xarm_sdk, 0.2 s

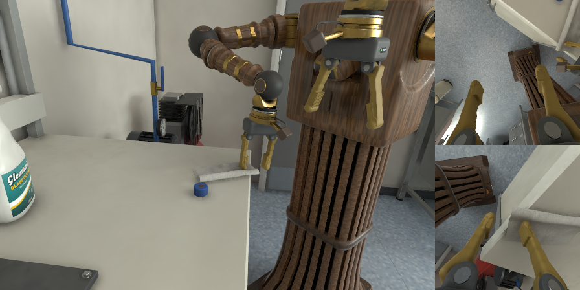R 376 -50 895, 8 -3 -100, 92 -37 9, 49. L 428 186 1102, 0 0 -100, 0 -100 0, 100. Camera 889 425 1230, -58 -72 -38, -79 62 3
right.set_servo_cartesian([375.8, -49.6, 895.0, 175.1, 0.1, 68.1])
right.set_gripper_position(414)
left.set_servo_cartesian([428.4, 185.8, 1101.9, -179.9, 0.1, 0.1])
left.set_gripper_position(850)

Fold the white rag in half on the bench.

right.set_servo_cartesian([378.9, -39.6, 887.4, 164.3, 0.3, 61.0])
right.set_gripper_position(380)
left.set_servo_cartesian([428.7, 186.0, 1101.7, -179.9, 0.1, 0.1])
